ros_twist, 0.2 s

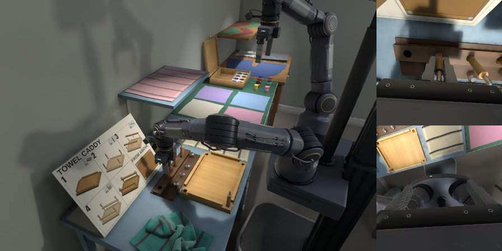R 309 -6 517, 0 0 -100, 0 -100 0, 110. L 541 375 61, 0 -1 -100, 16 -99 1, 15. Base. Camera 30 962 794, 47 -70 -54, -83 -56 0

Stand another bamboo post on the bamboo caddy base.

right_twist: {linear: {x: 0.000, y: 0.000, z: 0.000}, angular: {x: 0.00, y: 0.00, z: 0.00}}
right_gripper: {position: 0.110}
left_twist: {linear: {x: 0.000, y: 0.001, z: 0.013}, angular: {x: 0.00, y: 0.00, z: 0.00}}
left_gripper: {position: 0.000}
cmd_vel: {linear: {x: 0.000, y: 0.000}, angular: {z: 0.00}}
